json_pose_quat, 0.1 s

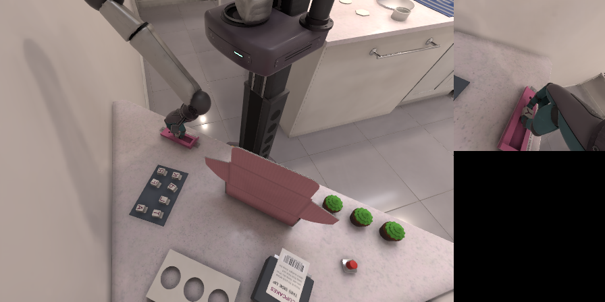R 325 -61 29, 0 0 -100, 39 -92 0, 6, tips 15 32 124, 15 63 125, 6 45 63, -10 42 56, -22 42 51. Base. Camera 513 475 693, -36 -44 -82, -78 63 1
{"arm": {"position": [0.325, -0.061, 0.029], "rotation": [0.000, 0.980, 0.200, -0.002], "gripper": 0.006, "thumb": [0.015, 0.032, 0.124], "index": [0.015, 0.063, 0.125], "middle": [0.006, 0.045, 0.063], "ring": [-0.010, 0.042, 0.056], "little": [-0.022, 0.042, 0.051]}, "base": [0.000, 0.000, 0.000]}

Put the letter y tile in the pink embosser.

{"arm": {"position": [0.320, -0.049, 0.029], "rotation": [0.000, 0.980, 0.200, -0.003], "gripper": 0.000, "thumb": [0.017, 0.041, 0.122], "index": [0.016, 0.054, 0.123], "ring": [-0.011, 0.042, 0.056], "little": [-0.022, 0.042, 0.050]}}
